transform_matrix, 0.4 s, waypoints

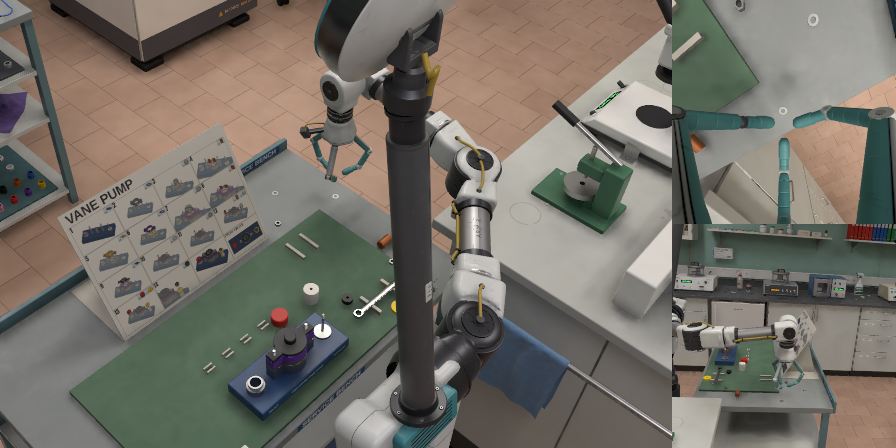R 656 -493 52, 0 0 -100, 48 -88 0, 28, tips 0 -20 167, 17 10 167, -17 10 168. Camera -281 596 1375, 45 -53 -72, -73 -68 5
matrix: 0.875 0.483 0.000 0.656 0.483 -0.875 -0.002 -0.493 -0.001 0.002 -1.000 0.052; gripper: 0.028; thumb: 0.000 -0.020 0.167; index: 0.017 0.010 0.167; middle: -0.017 0.010 0.168

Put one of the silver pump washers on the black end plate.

matrix: 0.876 0.483 0.000 0.655 0.483 -0.876 -0.002 -0.493 -0.001 0.002 -1.000 -0.023; thumb: 0.000 -0.021 0.168; middle: -0.018 0.010 0.168
